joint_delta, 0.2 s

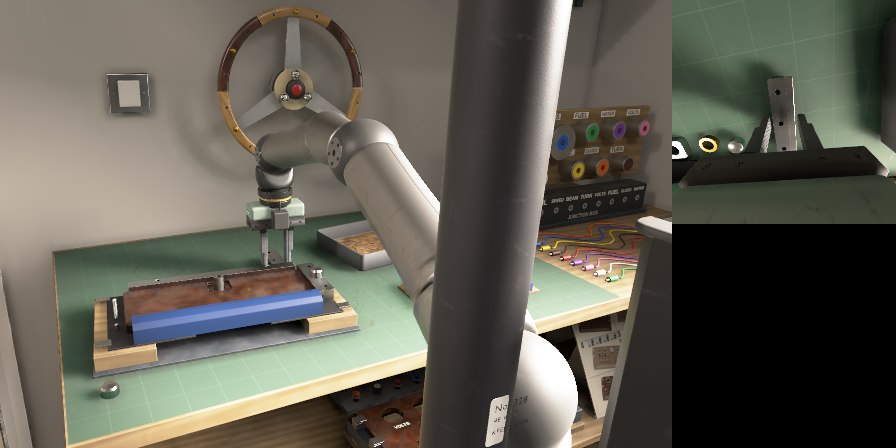R joints 6 61 9 46 -9 73 6, 746 -29 880, 0 0 -100, -8 -100 0, 38. Torso joints 467. Base. Camera -287 352 1333, 84 -43 -32, -44 -90 2

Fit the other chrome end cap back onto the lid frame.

R500500500500500500500462 B500500500
